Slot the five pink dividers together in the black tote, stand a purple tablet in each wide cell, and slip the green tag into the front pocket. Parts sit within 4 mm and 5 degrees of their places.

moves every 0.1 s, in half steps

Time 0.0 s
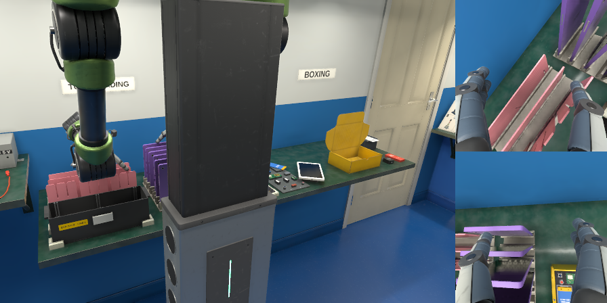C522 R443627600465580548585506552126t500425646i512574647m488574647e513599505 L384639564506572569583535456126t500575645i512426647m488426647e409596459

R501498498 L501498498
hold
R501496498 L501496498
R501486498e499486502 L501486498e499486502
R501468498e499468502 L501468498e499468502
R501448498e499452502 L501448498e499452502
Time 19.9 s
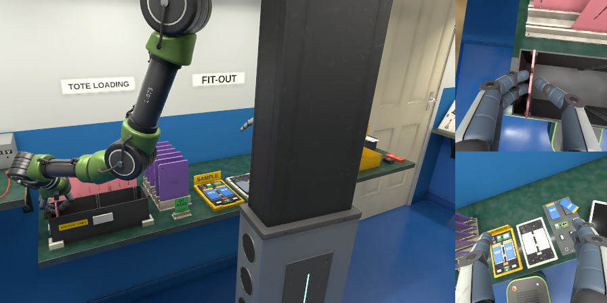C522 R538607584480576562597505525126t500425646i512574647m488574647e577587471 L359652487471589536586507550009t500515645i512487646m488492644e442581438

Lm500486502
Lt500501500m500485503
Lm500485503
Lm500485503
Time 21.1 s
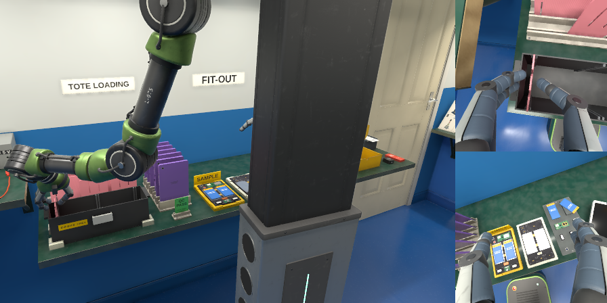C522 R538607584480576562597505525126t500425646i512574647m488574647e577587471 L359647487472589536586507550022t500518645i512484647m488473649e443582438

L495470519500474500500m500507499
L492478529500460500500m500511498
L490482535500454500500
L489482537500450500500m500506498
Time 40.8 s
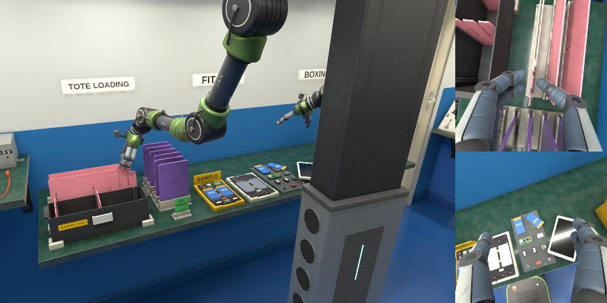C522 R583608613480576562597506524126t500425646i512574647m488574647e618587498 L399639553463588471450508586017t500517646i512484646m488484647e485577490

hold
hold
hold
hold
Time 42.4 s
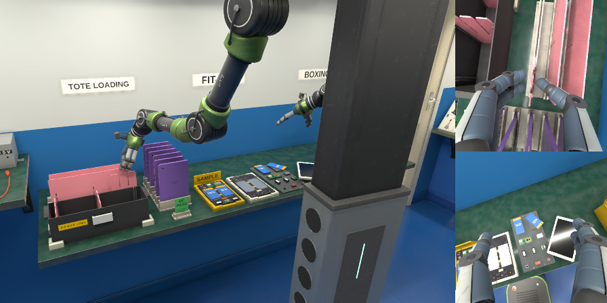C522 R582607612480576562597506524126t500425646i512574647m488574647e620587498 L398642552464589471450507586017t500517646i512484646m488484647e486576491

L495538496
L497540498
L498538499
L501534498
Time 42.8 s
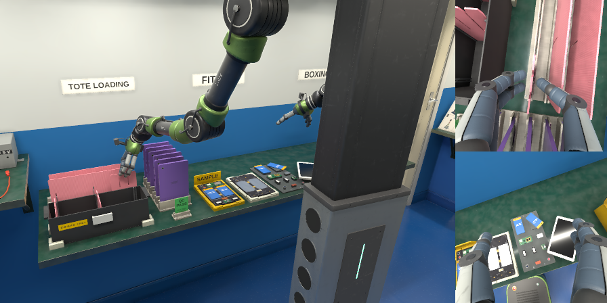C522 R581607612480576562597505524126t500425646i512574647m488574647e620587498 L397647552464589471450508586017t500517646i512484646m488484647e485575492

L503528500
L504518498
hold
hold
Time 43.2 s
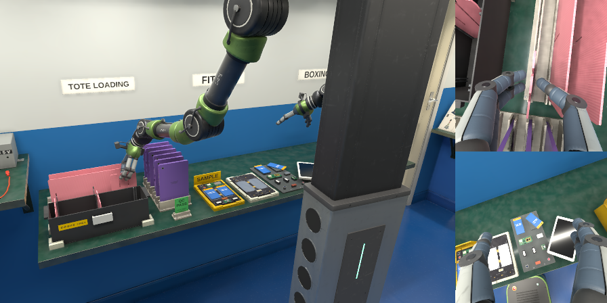C522 R582607612480576562597505524126t500425646i512574647m488574647e620587498 L397651552464589471450508586017t500517646i512484646m488484647e484575493

hold
hold
Lt500494500i500504500m500505500
L504496501
Lt500494500m500505500
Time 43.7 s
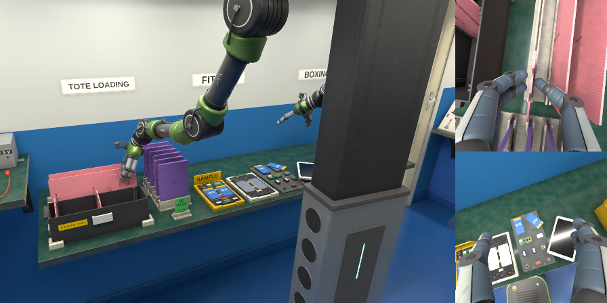C522 R582607612480576562597505524126t500425646i512574647m488574647e620587498 L397651552464589472450507586009t500513646i512487646m488487647e484575493

Lt500494500i500504501m500506500
Lt500494500i500504501m500505500
L501498498t500494500i500505500m500506500
Lt500499500i500506500m500501500
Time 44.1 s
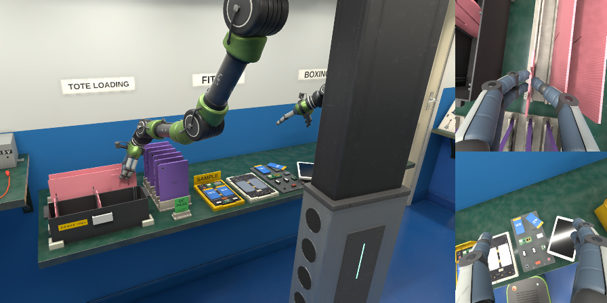C522 R582607612480576562597505524126t500425646i512574647m488574647e620587498 L398651552464589472450507586000t500508646i512490647m488491648e484575493

L501496498t500496498i500503498m500503498
L501482498t500492495i500506497m500507496
L502464497t500486493i500508495m500510495
L505440494500508500500t500486493i500510495m500511495
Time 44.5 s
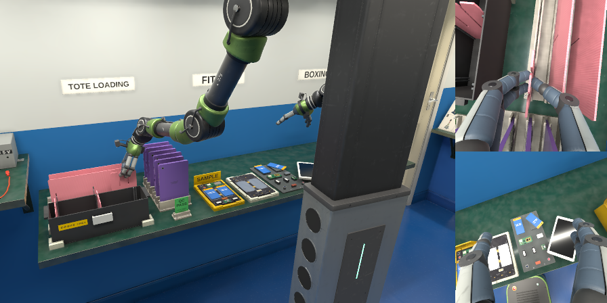C522 R581607612480576562597505524126t500425646i512574647m488574647e620587498 L398648552464589472450507586000t500507645i512491646m488492646e485575492

L508420486500516500500t500487494i500510496
L514406476498528499500
L518398468500538500500
L521398461500546500500
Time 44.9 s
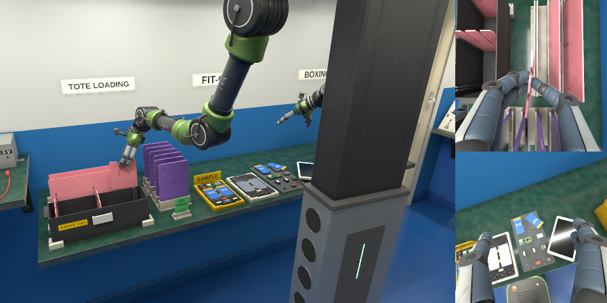C522 R582607612480576562597505524126t500425646i512574647m488574647e620587498 L399635549460589477464508593000t500506645i512491646m488492646e489579486

L522404459500550500500
L522414459500550500500
L524428460500552500500
L524446460500552500500
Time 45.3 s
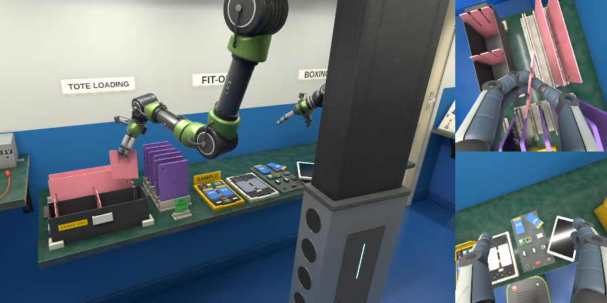C522 R582607612480576562597505524126t500425646i512574647m488574647e620587498 L402623544456589487486507599000t500506645i512491646m488492646e495583478

L527462460500552500500
L527478460499550502500
L530490460499550502500
L530498460499550502500
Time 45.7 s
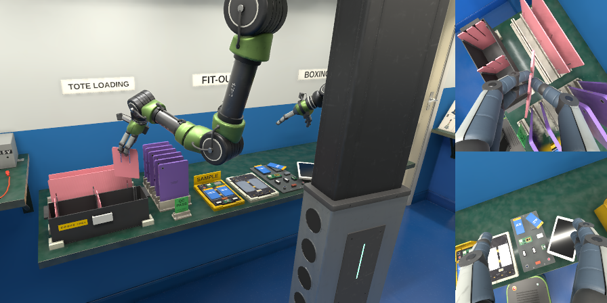C522 R582607612480576562597505524126t500425646i512574647m488574647e620587498 L407618537453588501517508598000t500506645i512491646m488492646e499585472

L530500460500552500500
L528500461500552500500
L528500461500550500500
L528500461500550500500
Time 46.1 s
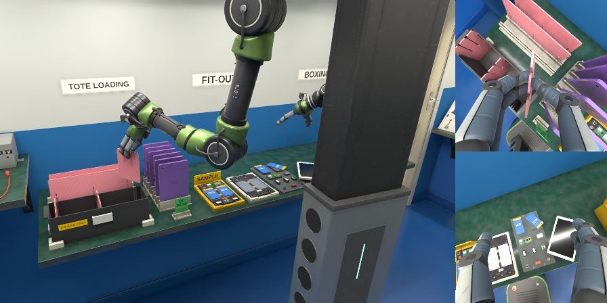C522 R582607612480576562597505524126t500425646i512574647m488574647e620587499 L410618532455588512541508591000t500506645i512491646m488492646e502586467

L530502460500550500500
L530502460500550500500
L530502460500552500500
L528502461500552500500
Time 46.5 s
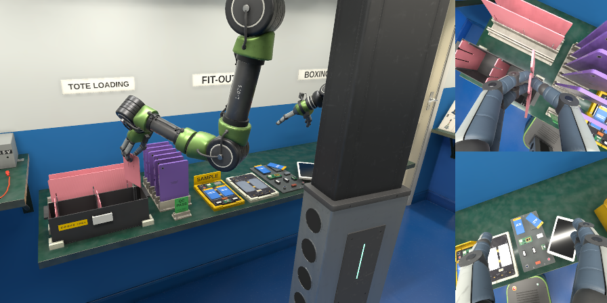C522 R582607612480576562597505524126t500425646i512574647m488574647e620587499 L415619526460588524564508577000t500506645i512491646m488492646e503586465

L527502460500550500500
L524502463498546499500
L522502466498542499500
L517508475498532499500
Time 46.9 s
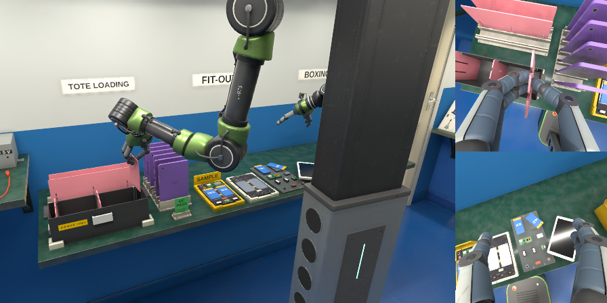C522 R582607612480576562597505524126t500425646i512574647m488574647e620587499 L419619520468588534583508556000t500506645i512491646m488492646e503586464

L514516483500522500500
L507520491
L505518494
L502512497
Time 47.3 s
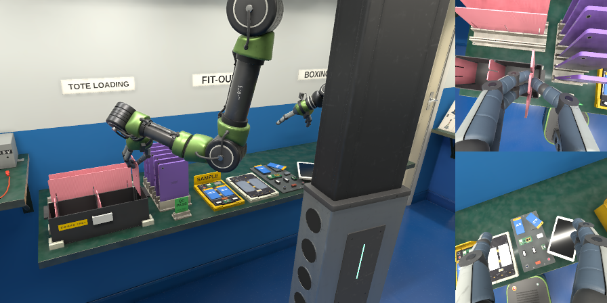C522 R582607612480576562597505524126t500425646i512574647m488574647e620587499 L420622519470588537586508550000t500506645i512491646m488492646e502586464

hold
hold
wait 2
L504502501
L506506502497500500500
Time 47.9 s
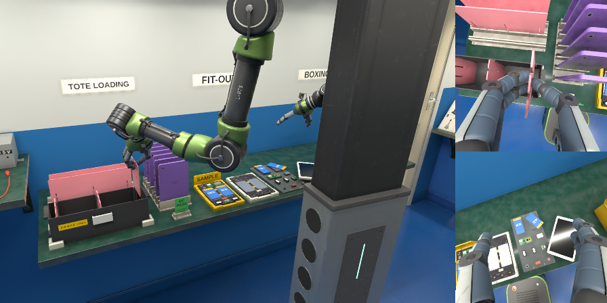C522 R582607612480576562597505524126t500425646i512574647m488574647e620587499 L420623519470588536586508550000t500506645i512491646m488492646e503586464

L506512502
L504514501
L503516500
L501516498
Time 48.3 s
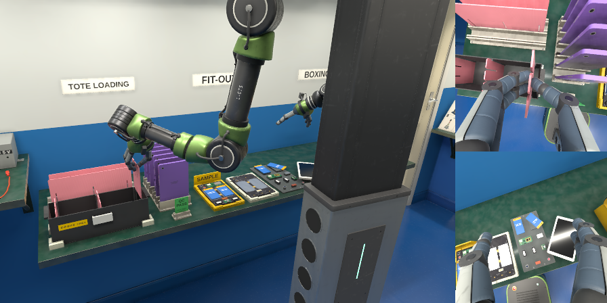C522 R582607612480576562597505524126t500425646i512574647m488574647e620587499 L421625520471589535586509549000t500506645i512491646m488492646e503586464

L501516498
L501514498
L501510498
hold
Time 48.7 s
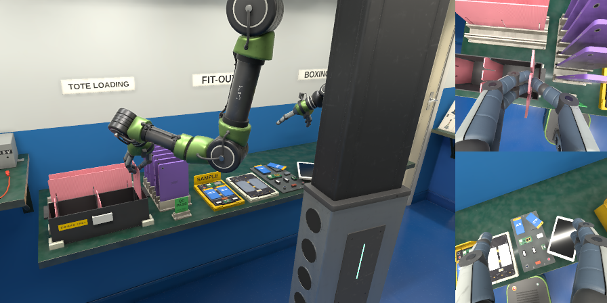C522 R582607612480576562597505524126t500425646i512574647m488574647e620587499 L421628519470589535586509550000t500506645i512491646m488492646e503586464

hold
hold
L501516498
L501534498
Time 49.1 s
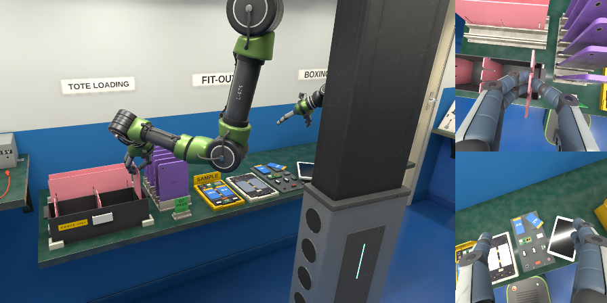C522 R582607612480576562597505524126t500425646i512574647m488574647e620587499 L421629520470589535586509549000t500506645i512491646m488492646e503586464

L503558500
L503576500
L503586500
L502588497
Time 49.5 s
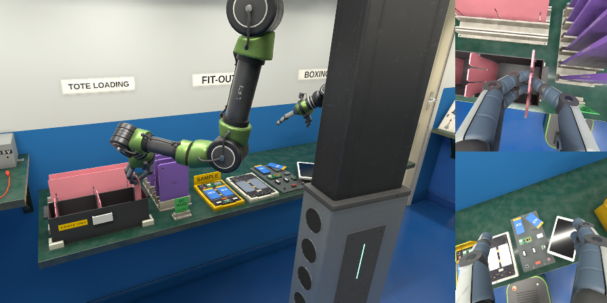C522 R582607612480576562597505524126t500425646i512574647m488574647e620587499 L421639520471589535586509550000t500506645i512491646m488492646e504586463

L502576497
L502562497
L501544498
L503530500
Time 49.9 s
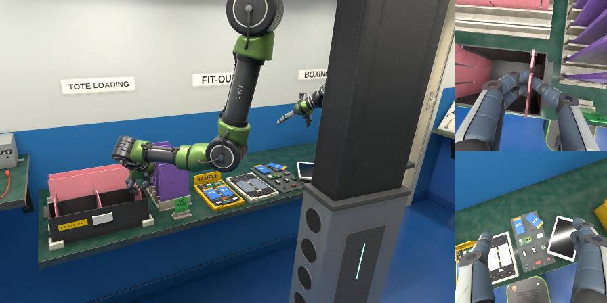C522 R581607612480576562597505524126t500425646i512574647m488574647e620587499 L421651520470589535586509550000t500506645i512491646m488492646e503586464

L503516500
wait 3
Lt500494498i500505498m500506498
Lt500501500i500501500m500501500
Lt500502500i500498500m500498500
Lt500503500i500497500m500497500
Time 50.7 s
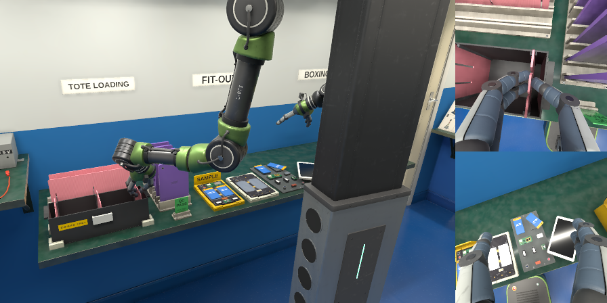C522 R582607612480576562597505524126t500425646i512574647m488574647e620587499 L421652520470589535586509550001t500508645i512490647m488490647e503586464

Lt500504500i500496500m500496500
Lt500510501i500493500m500493500
Lt500512501
Lt500513501i500497500m500496500
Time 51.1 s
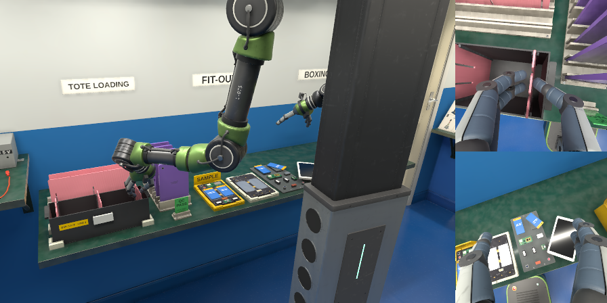C522 R581607612480576562597505524126t500425646i512574647m488574647e620587499 L420652520470589535586509550009t500511644i512484647m488485647e502586464

Lt500512501i500499500m500499500
L506502499t500512502
Lt500511503
Lt500511503
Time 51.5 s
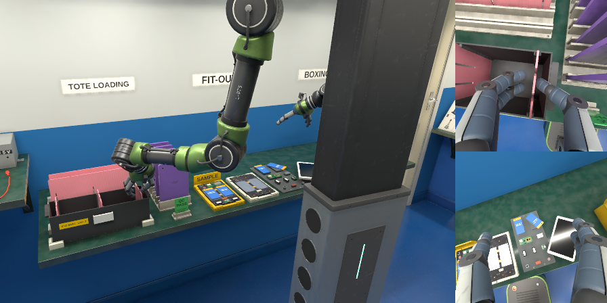C522 R581607612480576562597505524126t500425646i512574647m488574647e620587499 L420652519470589535586509550015t500516644i512483647m488483647e502586464

L507498501t500511503
L507494501t500511503
L507486501
L509476502500502500500t500510503
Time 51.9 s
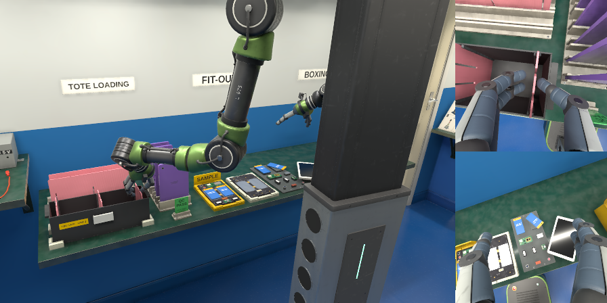C522 R581607612480576562597505524126t500425646i512574647m488574647e620587499 L420651519470589535586509550017t500518645i512483647m488483647e502586464

L509466502
L509456502
L502456501500492500500t500506502
L491464505500478500500t500496500
